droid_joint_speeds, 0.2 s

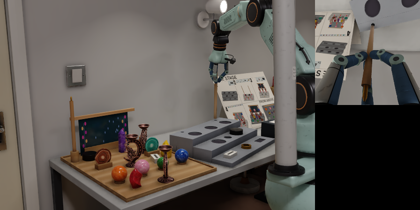R joints 19 37 62 -1 65 -79, 630 -219 282, 20 -10 -98, 48 87 1, 9, tips 0 -9 146, 12 7 146, -13 7 145. Torso joints 319. Base. Camera -583 952 469, 81 -55 -18, -56 -83 -2

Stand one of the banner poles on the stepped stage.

[0.01, -0.03, 0.06, 0.05, -0.05, -0.03, 1.00, 0.000, 0.001, -0.005, 0.000, 0.000, 0.000, 0.000, 0.000, 0.000, 0.000, 0.000, 0.000, 0.00]
